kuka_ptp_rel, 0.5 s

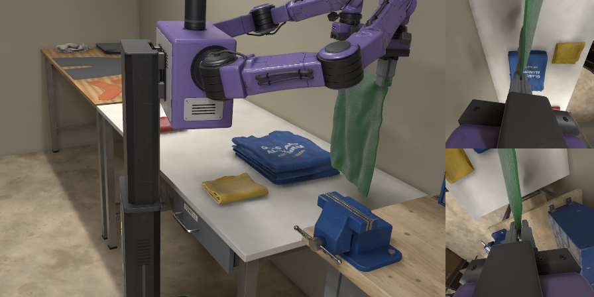R joints 105 42 99 83 -24 -142 10, 540 -220 1227, -1 0 -100, 100 0 -1, 12. L joints 103 11 102 67 -30 -139 22, 541 18 1228, 0 -1 -100, -100 0 0, 3. Torso joints 837. Base. Camera -241 -1417 1546, 25 90 -37, 97 -25 5

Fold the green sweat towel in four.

R: PTP_REL {A1 0.62, A2 1.42, A3 -0.06, A4 2.18, A5 0.64, A6 0.14, A7 0.79}
R: GRIP(6.2)
L: PTP_REL {A1 0.67, A2 0.63, A3 -0.25, A4 2.06, A5 0.70, A6 0.27, A7 1.34}
L: GRIP(0.0)
SET_base({forward -31.2, left 0.4, turn_left -1.73})
